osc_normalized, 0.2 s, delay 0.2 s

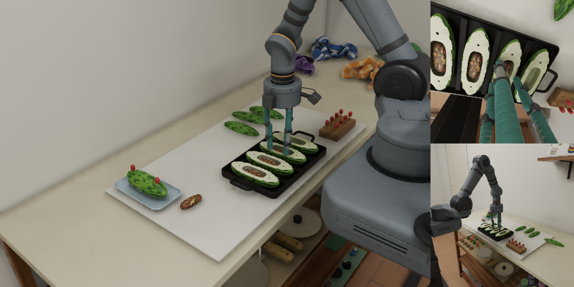R 431 -112 67, 0 -1 -100, 87 -49 0, 48. Base. Camera -132 727 671, 61 -61 -51, -73 -68 -6

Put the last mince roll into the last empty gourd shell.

[0.037, 0.149, 0.029, 0.000, -0.003, -0.212, 0.26, 0.000, 0.000, 0.000]
